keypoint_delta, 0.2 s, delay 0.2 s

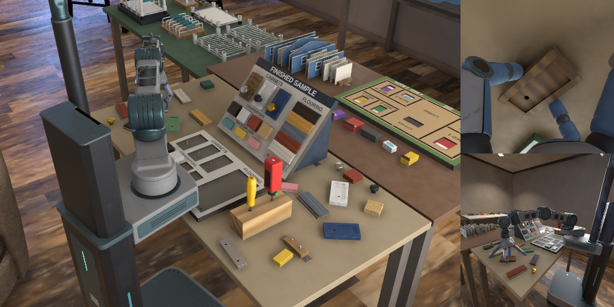R -334 1116 1955, -2 100 -7, 98 0 -22, 58, tips 0 -39 157, 124 0 138, 0 38 157, -124 0 138. Base. Camera 1137, -1 58 82, 100 1 0

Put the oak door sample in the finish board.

R500497500517500496482500504t500505500i494500505m500494499r506500505 B500500500
